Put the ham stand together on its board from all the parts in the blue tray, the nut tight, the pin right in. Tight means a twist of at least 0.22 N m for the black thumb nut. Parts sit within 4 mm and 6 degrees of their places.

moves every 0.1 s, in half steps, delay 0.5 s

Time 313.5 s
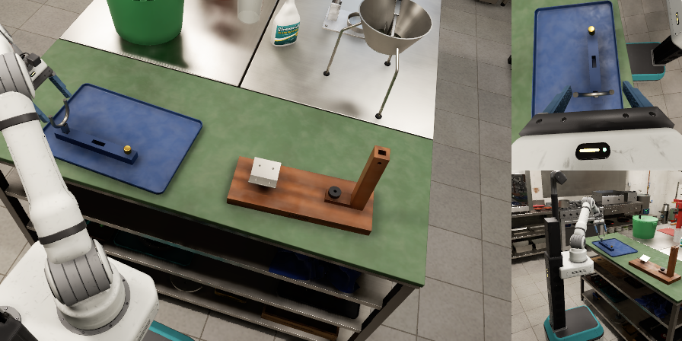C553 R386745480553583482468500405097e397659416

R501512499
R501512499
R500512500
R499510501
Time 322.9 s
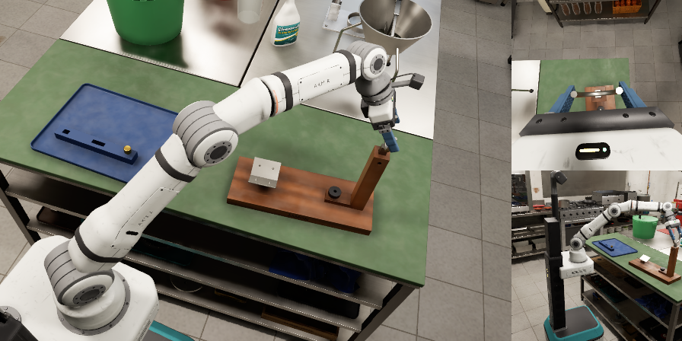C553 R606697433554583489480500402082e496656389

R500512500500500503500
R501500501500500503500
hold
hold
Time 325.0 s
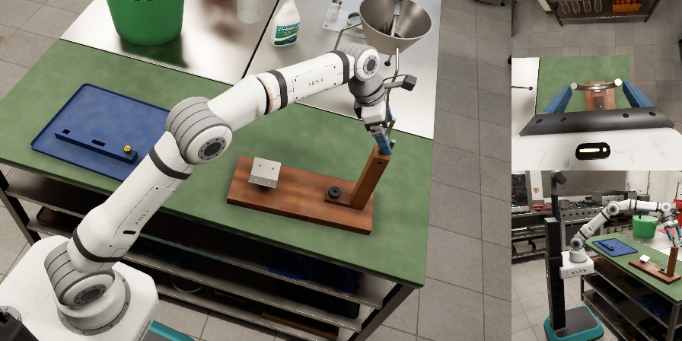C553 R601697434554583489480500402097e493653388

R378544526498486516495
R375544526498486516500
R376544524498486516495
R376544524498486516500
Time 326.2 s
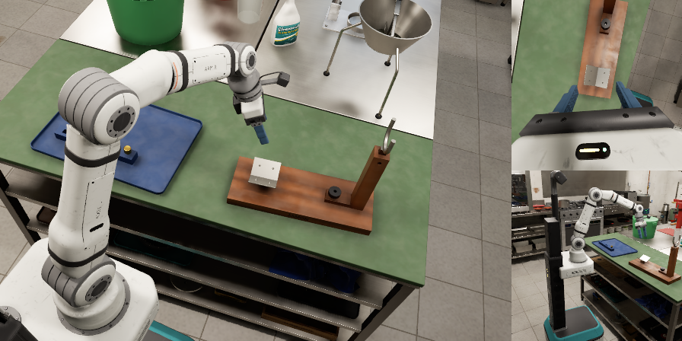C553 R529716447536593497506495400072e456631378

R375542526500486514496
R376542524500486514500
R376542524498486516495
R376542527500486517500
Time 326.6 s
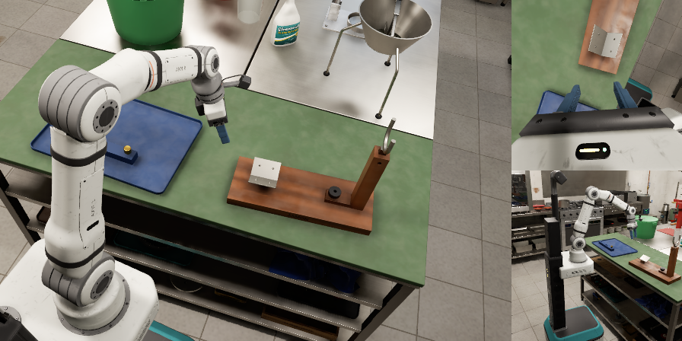C553 R504725452527596499516495401063e449630377

R376544527500486517496
R375542526498486516500
R381546523500486514496
R391552524500488514500
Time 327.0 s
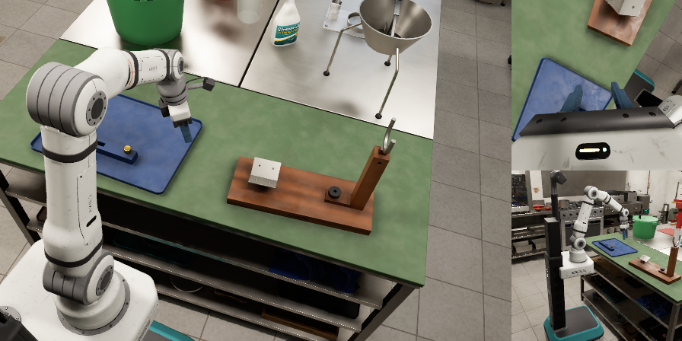C553 R476735457517599500528496404050e444630379

R413562519500490511500
R440570516500492508500
R467568509
R486556505
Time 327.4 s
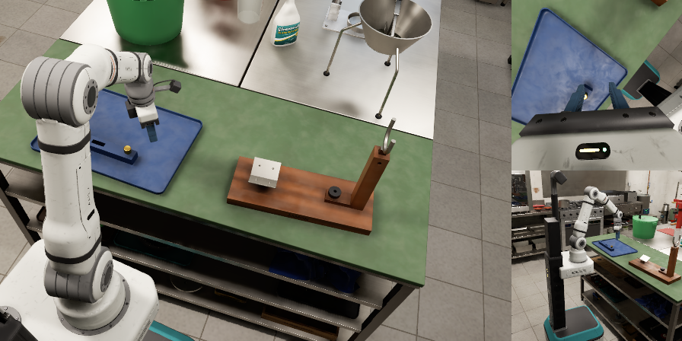C553 R450743461507600500537497407042e439631385

R496536501
R500518500
hold
hold
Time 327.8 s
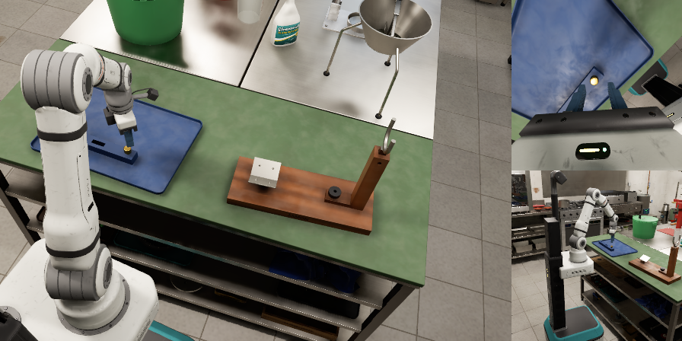C553 R435754464501600500543499410041e435635394

hold
R500502500500500500493
R499506501
R499510501
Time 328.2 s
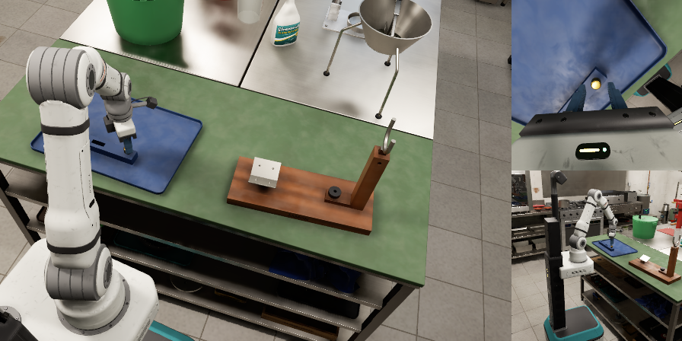C553 R434763464500600500543500410041e434638399

R499512501
R497512500
R497512500
R500512500
R500512500
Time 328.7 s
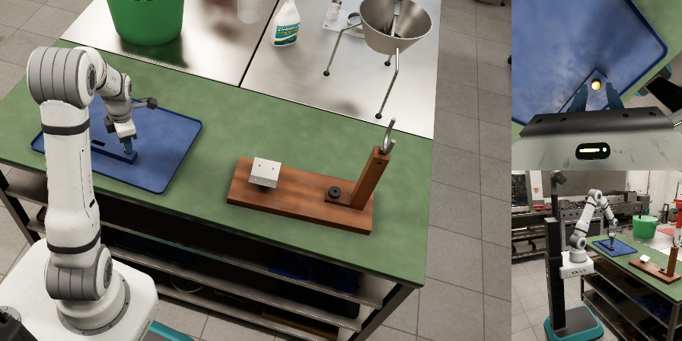C553 R434764465500600500543500410034e434638400

R500510500
R500510500
R500508500
hold
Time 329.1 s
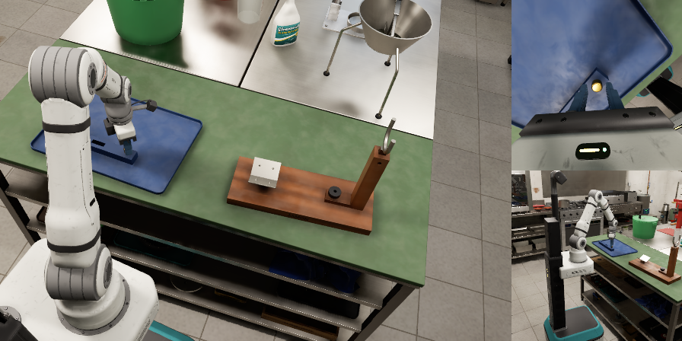C553 R433766465500600500543500410034e434639401

R500502500
hold
R500500500500500500466
hold
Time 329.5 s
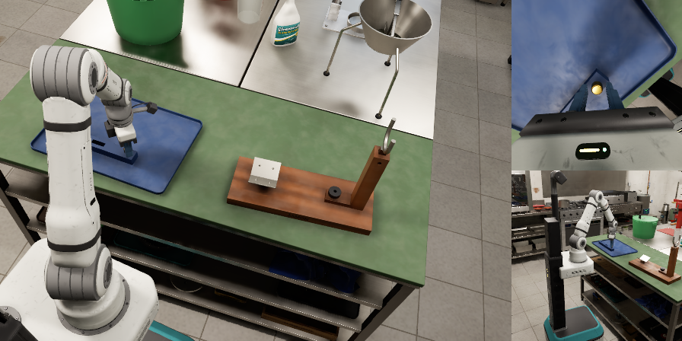C553 R433768465500600500543500410034e434640403

hold
hold
hold
hold
hold
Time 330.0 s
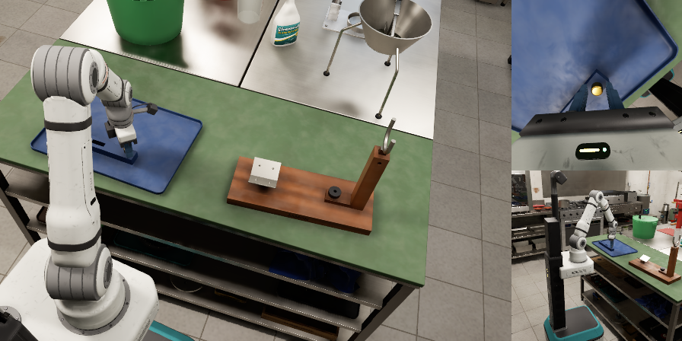C553 R433769465500600500543500410034e434640404

R501496499
R501492499
R500472500
R500444500
R514414497503498497500
R538396491510494493500
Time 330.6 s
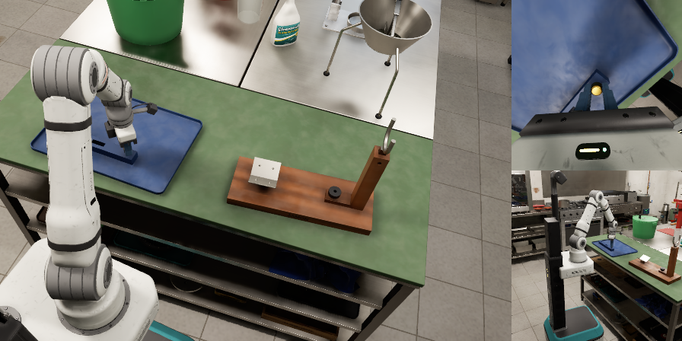C553 R433769465500600500543500410020e434640403

R574406485519488485500
R608434480527484477500
R628462477533482471500
R636474478535480470500
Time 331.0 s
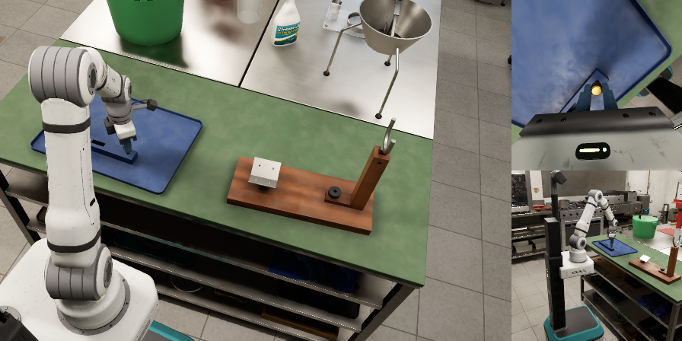C553 R433763465500600500543500410020e434638400

R638478476536480468500
R638480476537480470500
R619482477533482474500
R597484479526486478500
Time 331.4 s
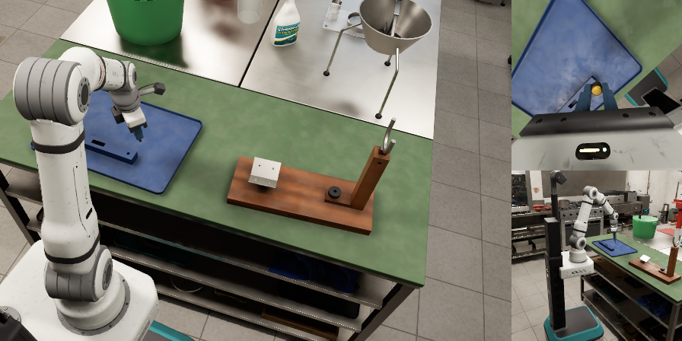C553 R447746463508599513550507414020e437630382

R577486485519488482500
R574488485519490485500
R594484479523488481500
R617478469529484475500
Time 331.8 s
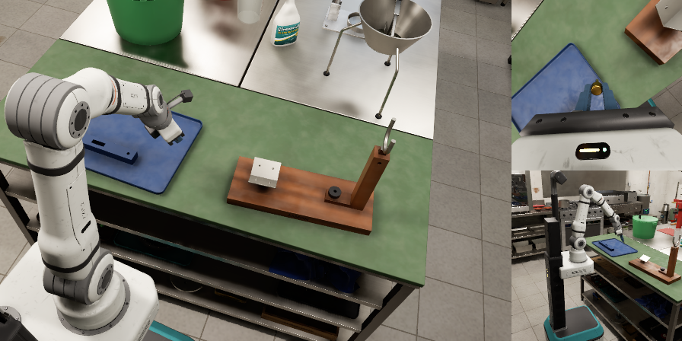C553 R474741458523589539564516425020e440627369

R630474462532482472500
R631474458532484475500
R628474455530486477500
R627474450527486477500
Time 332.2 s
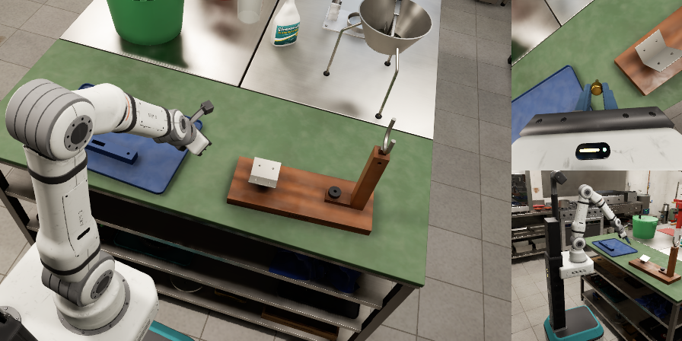C553 R491738455530578555573519434020e443626365

R624476448527486477500
R621476445526486478500
R619478442523488481500
R617476437522488482500
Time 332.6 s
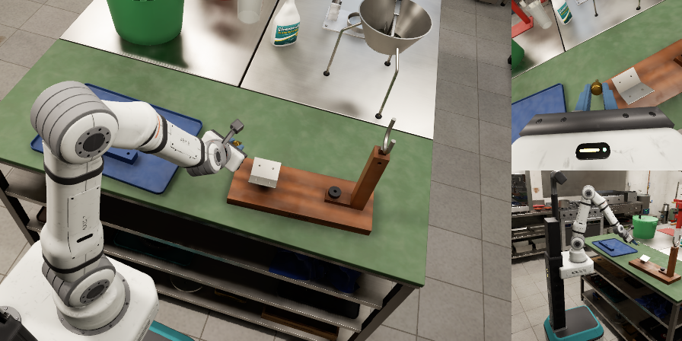C553 R515734449533559574583519448020e452628366

R615476435520490483500
R613478430520490486500
R612478429520492486500
R612478429519492485500
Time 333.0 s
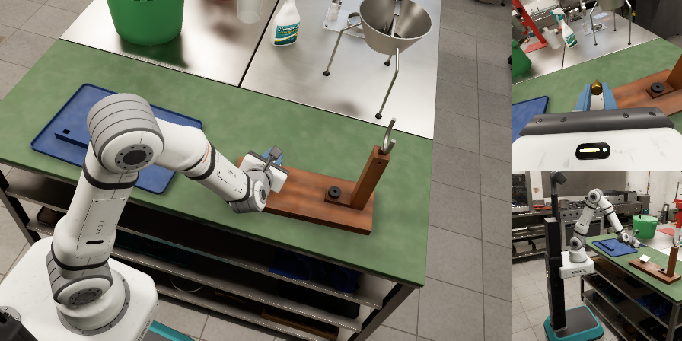C553 R538730440532541586590515459020e470633365

R610478430517492486500
R608478433517490486500
R598480464516492488500
R585484502513494490500
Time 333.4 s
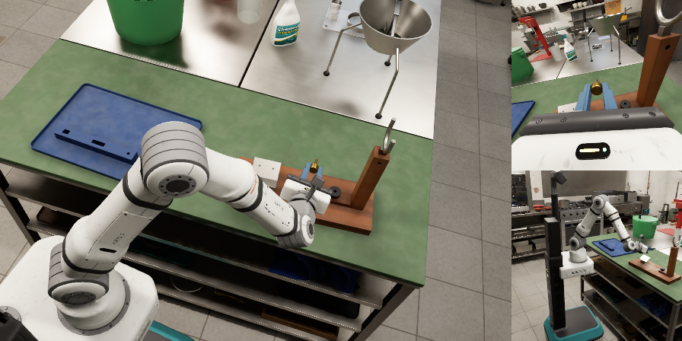C553 R564724426528522594595509470020e488641360

R557490534507498493500
R530494543
R511496531
hold
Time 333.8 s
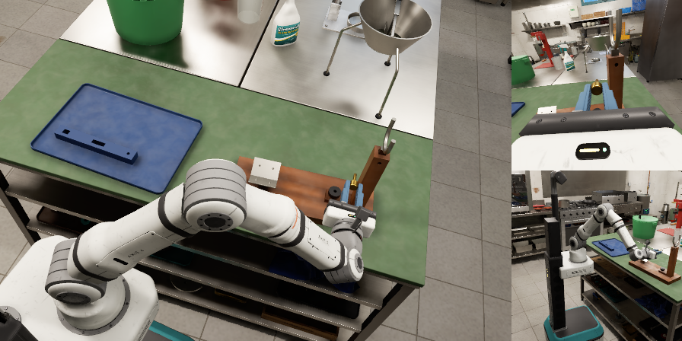C553 R587720412522507597597504477020e505653352

hold
hold
hold
R498498504501498501500
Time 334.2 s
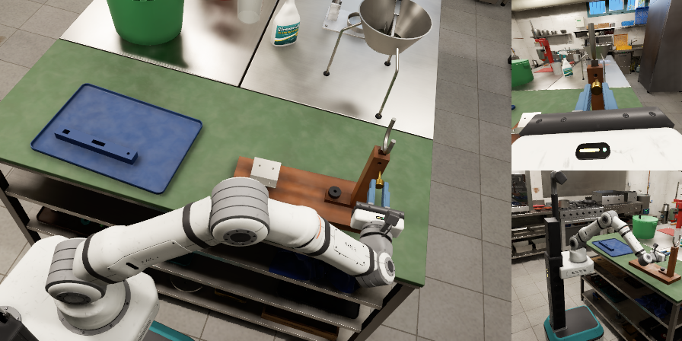C553 R600718415520500598598500480020e513663354

R498498510
R498498513
R498496513
R498496510500498500500
R500498511
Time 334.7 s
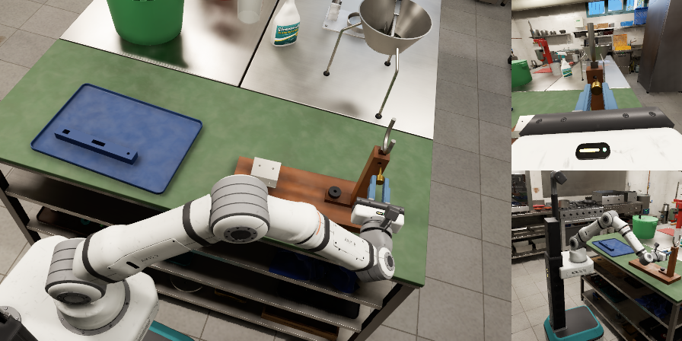C553 R600718417520500598598500480020e513663354

R501500513
R504498513
R503498511
R503498511
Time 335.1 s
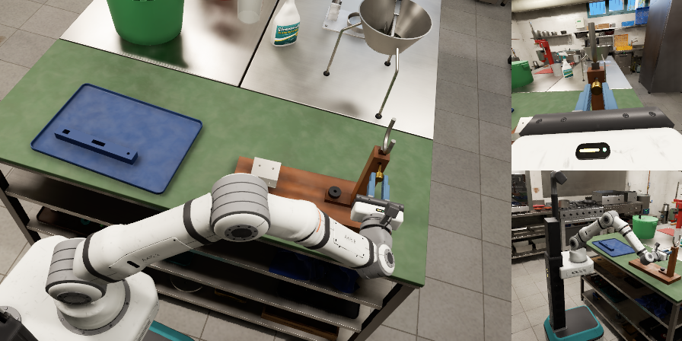C553 R600718419519500598598501481020e513663356

R501500513
R503500511
R503500511
R503498511
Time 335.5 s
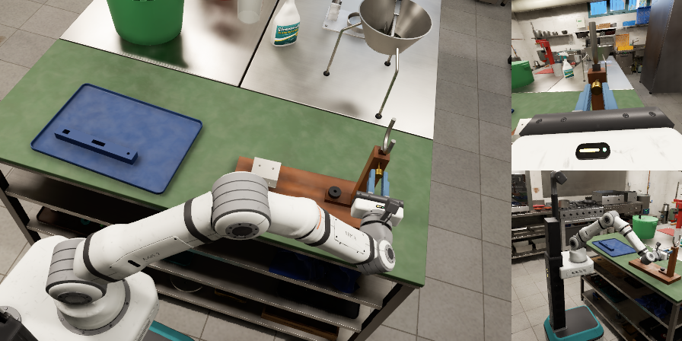C553 R600717421518500598598501482020e514664357

R503498511
R503500511
R501500513
R501500513
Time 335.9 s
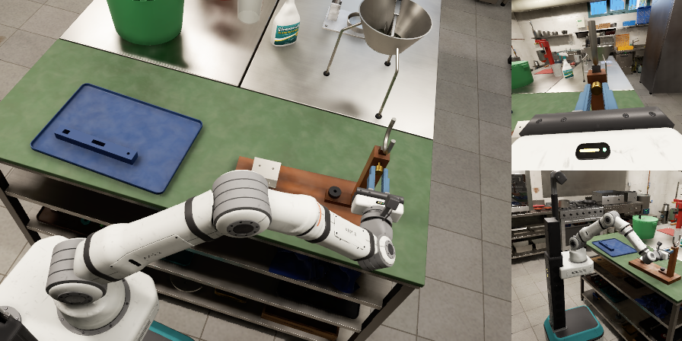C553 R601717424518500598598501482020e514664358

R503498511
R503498511
R500500500
hold
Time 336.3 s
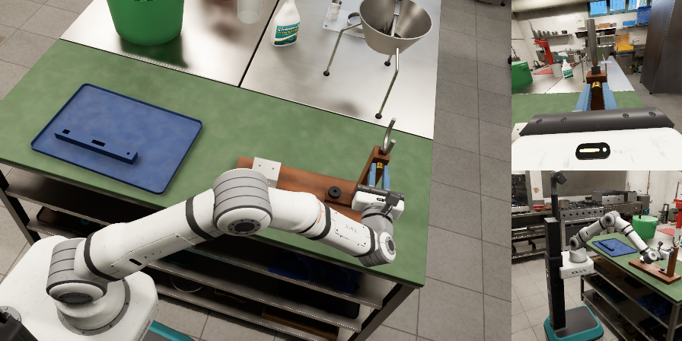C553 R601717426518500598598501482020e514665359

hold
hold
hold
hold
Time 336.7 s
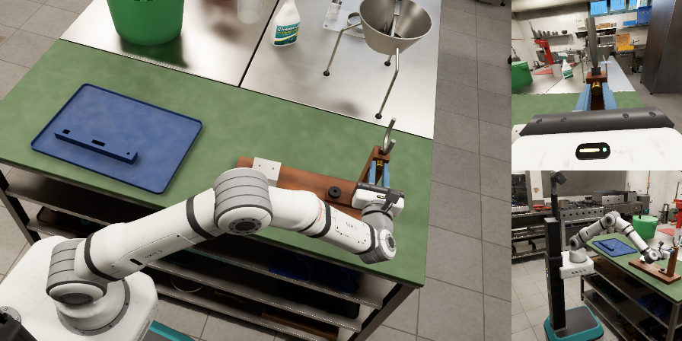C553 R602717428518500598598501482020e514665360

R500500500500500500514
hold
hold
hold
R497498491500500500510
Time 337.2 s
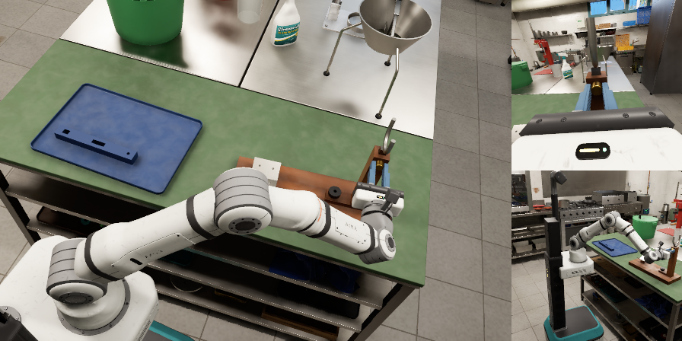C553 R602717428518500598598501482020e514665360

R495500472
R490500446500500500517
R486500425
R483498416500500500518
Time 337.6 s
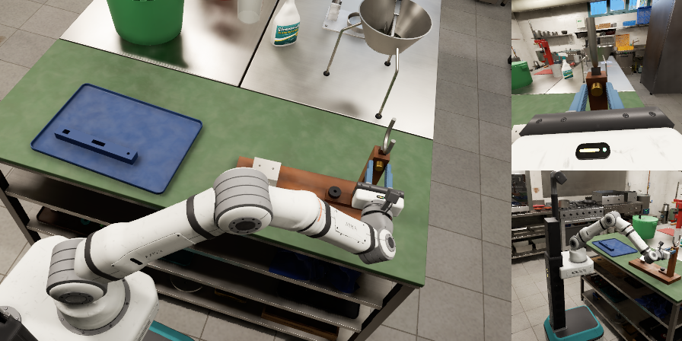C553 R602717428518500598598501482034e514665360

R483498425
R487500437500500500508
R491502456
R494500470
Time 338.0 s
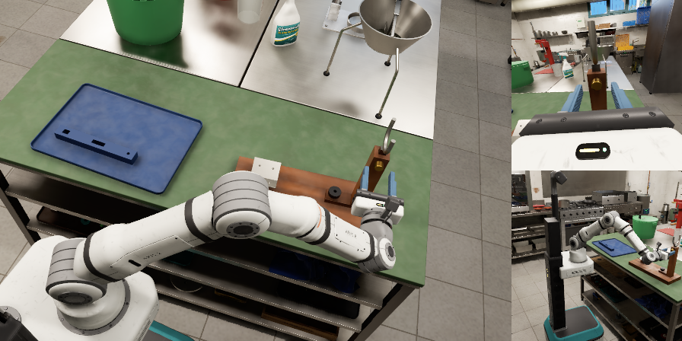C553 R600718420518500598598501482058e514664357

R497498486
hold
R500500500
hold
